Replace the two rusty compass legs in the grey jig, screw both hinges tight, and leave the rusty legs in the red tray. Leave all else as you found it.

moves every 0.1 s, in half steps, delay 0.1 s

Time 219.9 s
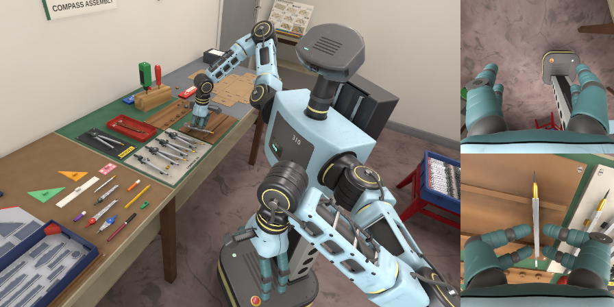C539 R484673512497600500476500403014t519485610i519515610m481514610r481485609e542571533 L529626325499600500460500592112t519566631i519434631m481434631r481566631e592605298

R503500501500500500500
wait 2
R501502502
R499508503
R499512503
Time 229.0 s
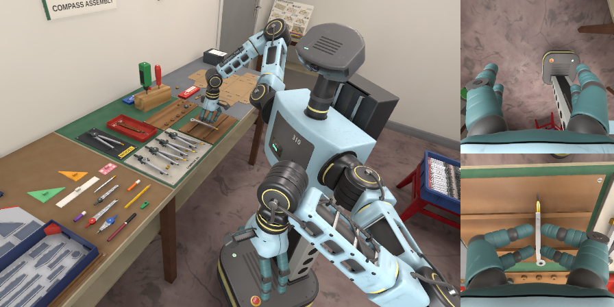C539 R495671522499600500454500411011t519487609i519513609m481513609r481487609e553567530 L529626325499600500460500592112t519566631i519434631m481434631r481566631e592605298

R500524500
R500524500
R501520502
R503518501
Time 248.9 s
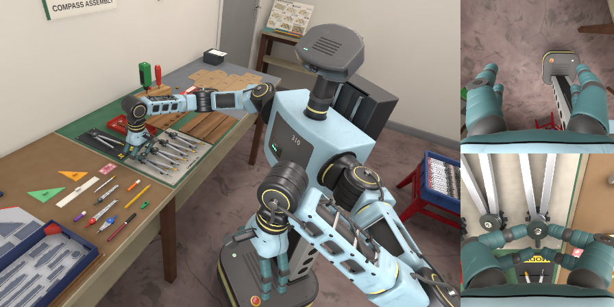C539 R431675456500600500456500410020t519483609i519519609m481512606r481488606e488634505 L529626325499600500460500592112t519566631i519434631m481434631r481566631e592605298

R503510501
R503508501
R503506501
hold
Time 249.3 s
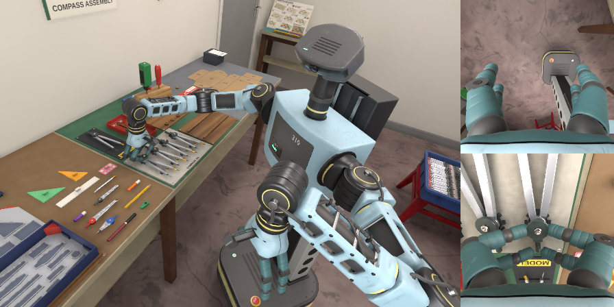C539 R431677456500600500456500410020t519483609i519519609m481512606r481488606e488634505 L529626325499600500460500592112t519566631i519434631m481434631r481566631e592605298

R500502500
hold
hold
hold
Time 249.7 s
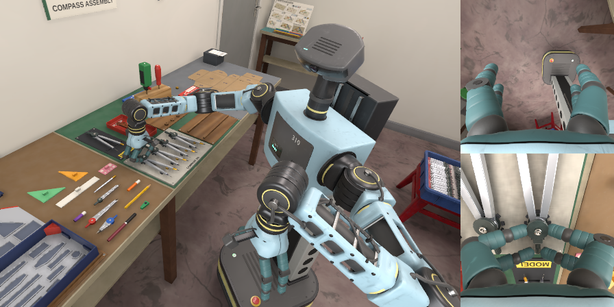C539 R430678456500600500456500410020t519483609i519519609m481512606r481488606e488634505 L529626325499600500460500592112t519566631i519434631m481434631r481566631e592605298

R503500501
hold
R503502501
R503502501
R503502501
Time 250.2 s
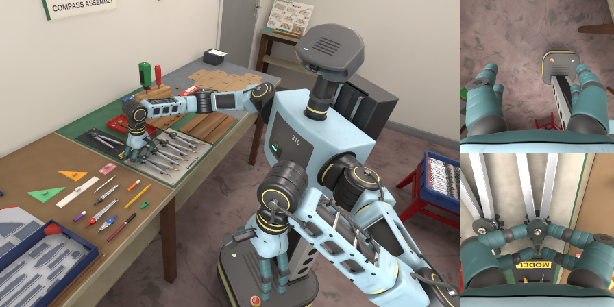C539 R431678456500600500456500410020t519483609i519519609m481512606r481488606e488635505 L529626325499600500460500592112t519566631i519434631m481434631r481566631e592605298

R503502501
hold
hold
hold
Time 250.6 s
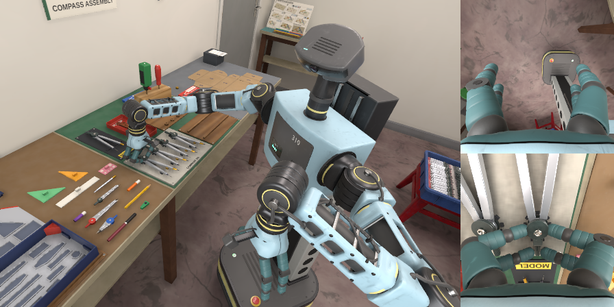C539 R431679456500600500456500410020t519483609i519519609m481512606r481488606e489635505 L529626325499600500460500592112t519566631i519434631m481434631r481566631e592605298

Rt500502499i500494497
Rt500501500i500498499
Rt500499500i500501500m500501500r500499500
Rt500497500i500503500m500503500r500497500
Rt500495499i500505500m500506500r500494500
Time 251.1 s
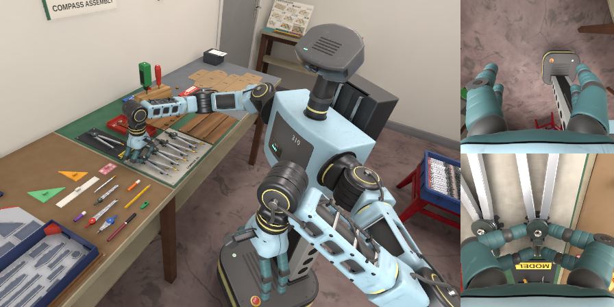C539 R431679456500600500456500410022t519481609i519520609m481512606r481488606e489635505 L529626325499600500460500592112t519566631i519434631m481434631r481566631e592605298

Rm500505500r500495500
Rt500498500i500502500m500506501r500494501
Rm500505502r500495502
Rm500505503r500495503
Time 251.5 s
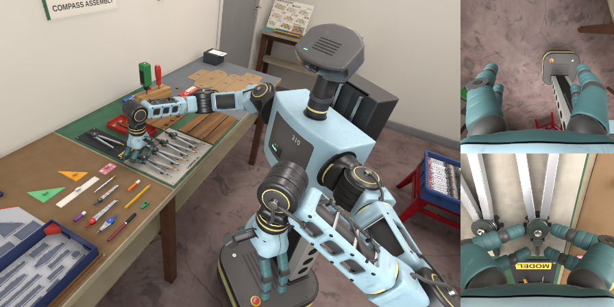C539 R431679456500600500456500410030t519477609i519524609m481518606r481482606e489635505 L529626325499600500460500592112t519566631i519434631m481434631r481566631e592605298

R501496502
R501490502
R503478501
R502468499e493484500
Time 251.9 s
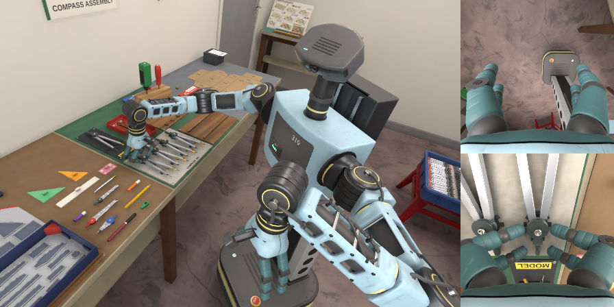C539 R431678456500600500456500410030t519477609i519524609m481522609r481478609e488634505 L529626325499600500460500592112t519566631i519434631m481434631r481566631e592605298

R502460499
R501458502
R501460502
R501468502m500501500
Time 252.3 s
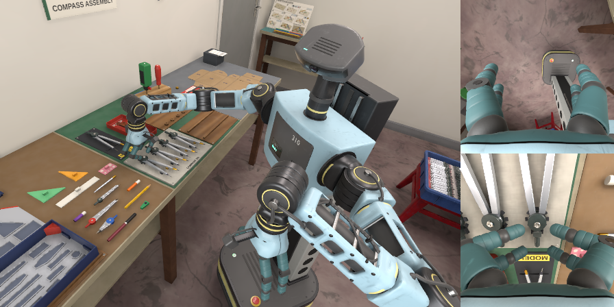C539 R431672456500600500456500410030t519477609i519524609m481522609r481478609e487632505 L529626325499600500460500592112t519566631i519434631m481434631r481566631e592605298

R501478502
hold
hold
hold
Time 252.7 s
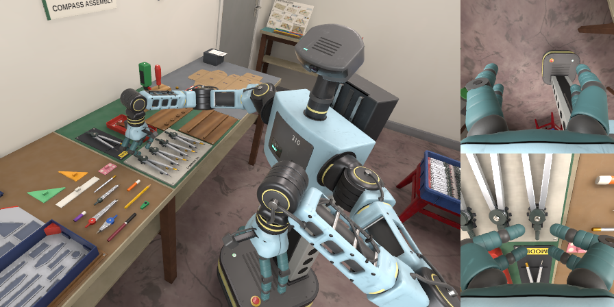C539 R431668456500600500456500410030t519477609i519524609m481523609r481478609e487631505 L529626325499600500460500592112t519566631i519434631m481434631r481566631e592605298

R503498501
R503492501e499492498 L503492501e498492501
R503478501e499480498 L503478501e498478501
R503462501e499466498 L503460501e496464500
R503444501e498456497 L501444502e493456500
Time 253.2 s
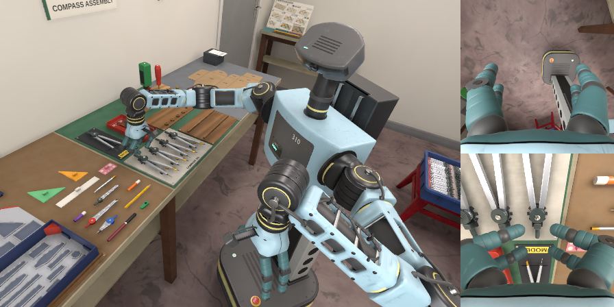C539 R431666456500600500456500410030t519477609i519524609m481523609r481478609e487628505 L529623325499600500460500592112t519566631i519434631m481434631r481566631e592602298

R501442502e498452497 L501442502e493452500
R501448502e498452497 L501448502e496454500
R501452502e500454496 L503452501e497454499
R503448501e501450497 L503450501e497450499
